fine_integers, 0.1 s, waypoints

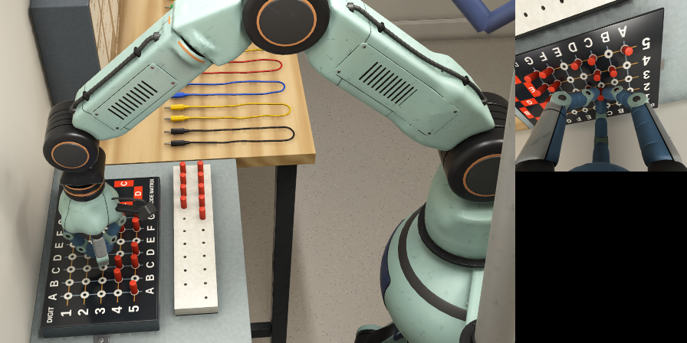R 512 187 72, -1 0 -100, 40 92 0, 4, tips 0 -11 145, 8 5 145, -9 5 145. Base. Camera 57 838 1036, 20 -67 -72, -96 -29 1
51188,18666,7164,-6338,-30697,33,434,0,-1083,14493,808,513,14526,-869,517,14504,0,0,0

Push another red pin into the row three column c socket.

51253,18784,6751,-6206,-30711,80,1281,0,912,13290,-1596,-979,12530,1528,-888,12608,-58,-22,0
